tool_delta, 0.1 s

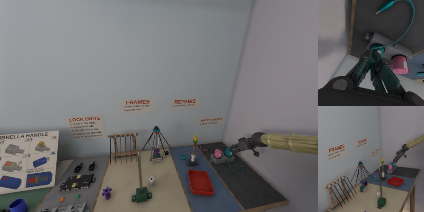R 582 590 692, -13 81 58, -95 6 -30, 10. Base. Camera 708, 0 33 95, 100 0 0

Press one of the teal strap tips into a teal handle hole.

R510501512499504501490 B500500500
